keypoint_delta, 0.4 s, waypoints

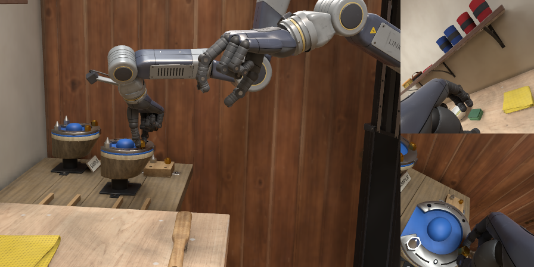R -145 354 1410, 0 100 0, 39 0 92, 7, tips 16 32 124, 15 62 126, 7 45 63, -10 43 56, -22 42 51. L 31 141 898, -48 87 -13, 82 50 29, 36, tips 15 -21 125, 24 -72 125, 6 -72 125, -10 -40 66, -21 -39 59. Base. Camera 501, 0 23 97, 100 -2 0

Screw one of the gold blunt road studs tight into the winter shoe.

R500499499525500495479500504t500496500i500502500m500500500r500500500l500500500 L501500500496497499503502501t500500500i500500500m500500500r500500499l500500500 B500500500
